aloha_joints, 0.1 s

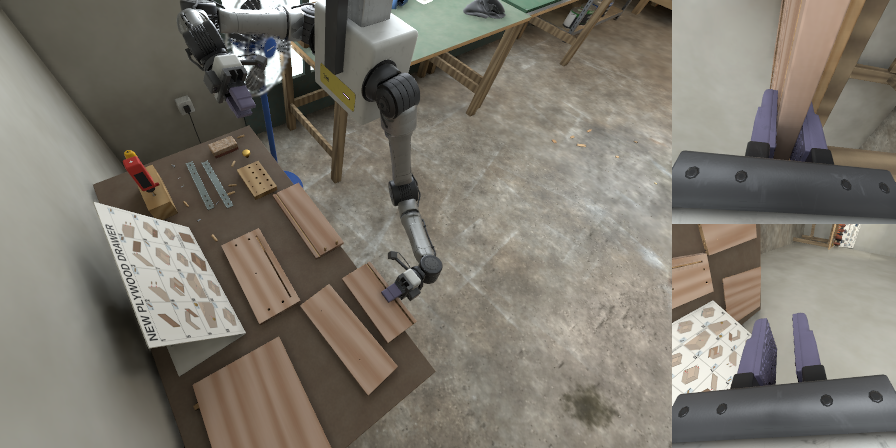R joints 100 13 -77 92 116 -42 59, 477 171 1231, -3 90 -43, -28 40 87, 19. L joints -8 12 64 89 100 -64 7, 320 630 788, 100 -3 0, 0 0 -100, 15. Torso joints 281. Base. Camera 664 775 1700, -33 -41 -85, -82 57 5
[-0.144, 0.217, 1.117, 1.554, 1.741, -1.123, 0.125, 0.16, 1.754, 0.229, -1.340, 1.599, 2.021, -0.728, 1.030, 0.20, 0.281, 0.000, 0.000, 0.000]

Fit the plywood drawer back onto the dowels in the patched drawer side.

[-0.149, 0.220, 1.116, 1.574, 1.735, -1.119, 0.148, 0.00, 1.754, 0.229, -1.340, 1.599, 2.021, -0.728, 1.030, 0.20, 0.281, 0.000, 0.000, 0.000]
